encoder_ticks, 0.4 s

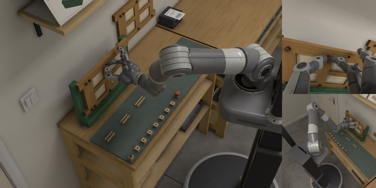R joints -45 62 -37 123 58 -71 123, 717 -28 266, 93 -35 -13, -32 -93 19, 8, tips 0 -17 175, 30 95 176, 0 14 177, -30 95 176. Torso joints 954. Base. Camera 113 1133 1505, 24 -62 -75, -95 -31 -5
1535,2753,1627,3444,2705,1246,3443,8,0,-17,175,30,95,176,0,14,177,-30,95,176,954,0,0,2048

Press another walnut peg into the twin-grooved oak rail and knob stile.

1531,2751,1628,3451,2709,1242,3445,11,0,-19,175,30,95,176,0,15,177,-30,95,176,954,0,0,2048
